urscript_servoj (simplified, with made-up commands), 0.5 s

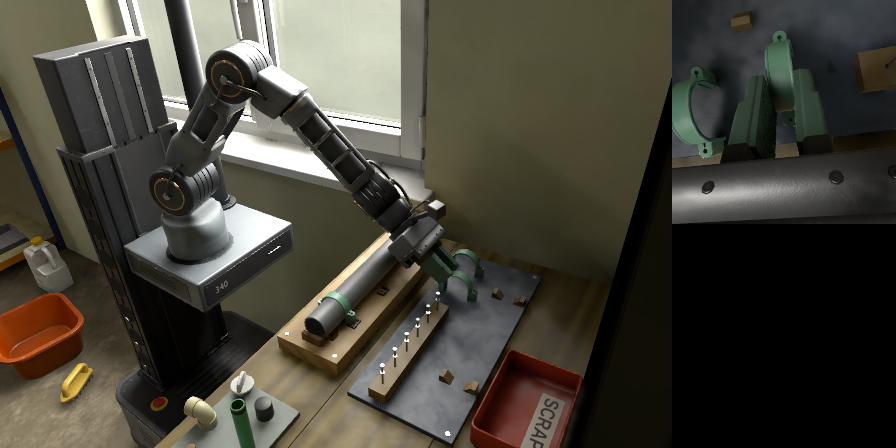R joints -16 31 107 -126 14 -43, 634 127 47, 78 2 -62, 2 -100 0, 17. Torso joints 344. Base. Camera 961 -568 612, -55 66 -51, 79 61 -7
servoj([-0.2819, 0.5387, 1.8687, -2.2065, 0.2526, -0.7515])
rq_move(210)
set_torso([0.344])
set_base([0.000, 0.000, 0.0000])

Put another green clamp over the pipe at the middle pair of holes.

servoj([-0.2682, 0.3646, 1.9243, -1.7622, 0.1977, -1.2258])
rq_move(226)
set_base([0.000, 0.000, -0.0001])
